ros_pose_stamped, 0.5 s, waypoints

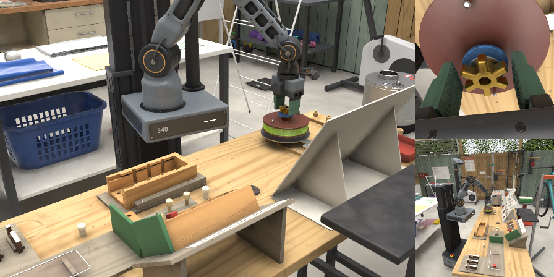R 335 321 111, 0 1 -100, 99 16 0, 55. Base. Camera 1476 -488 630, -83 38 -41, 43 90 -2
pose: {position: {x: 0.3348, y: 0.3212, z: 0.1114}, orientation: {x: -0.647, y: -0.762, z: -0.003, w: 0.002}}
gripper: {position: 0.0553}
base: {forward: 0.0000, left: 0.0000, turn_left: 0.000}

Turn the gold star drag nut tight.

pose: {position: {x: 0.3352, y: 0.3213, z: 0.1107}, orientation: {x: -0.180, y: -0.984, z: -0.004, w: 0.002}}
base: {forward: 0.0004, left: 0.0000, turn_left: 0.000}
